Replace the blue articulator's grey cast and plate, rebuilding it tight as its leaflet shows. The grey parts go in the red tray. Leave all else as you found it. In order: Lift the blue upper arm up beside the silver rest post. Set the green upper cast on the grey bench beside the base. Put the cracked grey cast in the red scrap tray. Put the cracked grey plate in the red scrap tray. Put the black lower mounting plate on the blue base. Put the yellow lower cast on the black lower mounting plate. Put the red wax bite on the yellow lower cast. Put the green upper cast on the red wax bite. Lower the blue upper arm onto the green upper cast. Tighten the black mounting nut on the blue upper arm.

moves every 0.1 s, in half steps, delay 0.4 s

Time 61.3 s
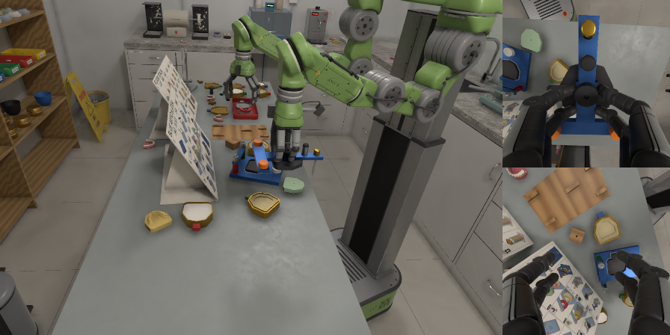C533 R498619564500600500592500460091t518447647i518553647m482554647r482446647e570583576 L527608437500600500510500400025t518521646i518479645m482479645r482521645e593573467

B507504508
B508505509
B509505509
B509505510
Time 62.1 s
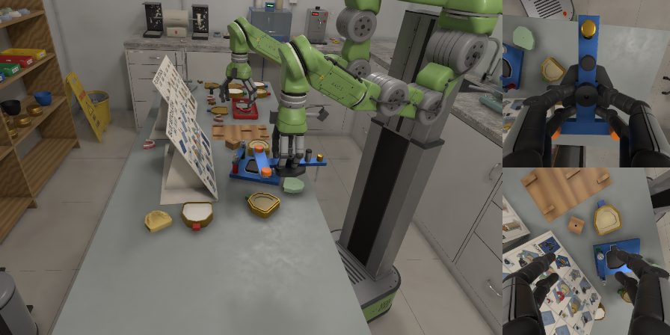C533 R494619553500600500593500464091t518447647i518553647m482554647r482446647e565583568 L528608428500600500514500401025t518521646i518479645m482479645r482521645e593573460

B508505509
B507504507
B505503506
B504502504
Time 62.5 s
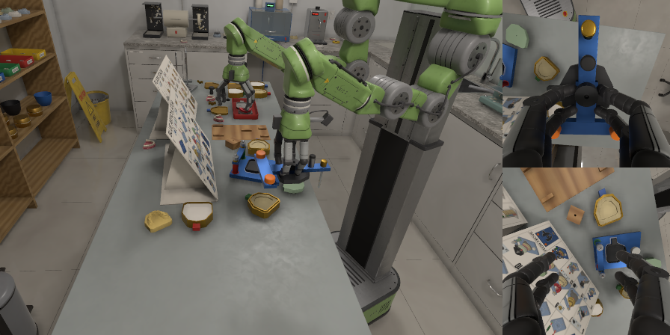C533 R492619545500600500594500467091t518447647i518553647m482554647r482446647e563583562 L529608421500600500517500401025t518521646i518479645m482479645r482521645e593573455

B503502503
hold
B501501501
B502501502
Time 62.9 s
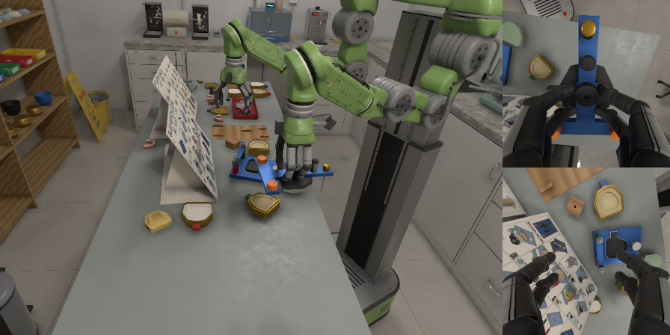C533 R490619540500600500595500469091t518447647i518553647m482554647r482446647e561583558 L530608416500600500518500402025t518521646i518479645m482479645r482521645e593573452

B503502504
B504502505
B506503507
B507504508
